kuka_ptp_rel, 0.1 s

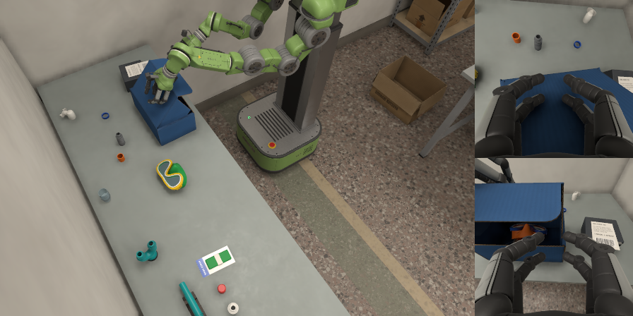R joints -14 -39 81 89 14 -83 123, 582 -114 182, 87 5 -48, 6 -100 0, 28, tips 18 -22 147, 18 22 147, -18 22 146, -18 -22 146. L joints -10 41 56 23 42 -104 128, 756 35 201, 51 -25 -83, -17 -97 19, 28, tips 18 22 147, 18 -22 147, -18 -22 146, -18 22 147. Torso joints 537. Base. Camera 1032 1111 1378, -29 -45 -84, -85 53 1

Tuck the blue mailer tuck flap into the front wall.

R: PTP_REL {A1 -1.68, A2 4.45, A3 0.80, A4 -1.56, A5 3.03, A6 -9.09, A7 4.20}
R: GRIP(28.1)
L: PTP_REL {A1 0.00, A2 -0.12, A3 -0.10, A4 0.07, A5 -0.08, A6 0.18, A7 -0.10}
L: GRIP(27.6)
L: SET_middle({middle_x 0.0, middle_y 0.4, middle_z 1.0})
SET_torso({t1 1.4})
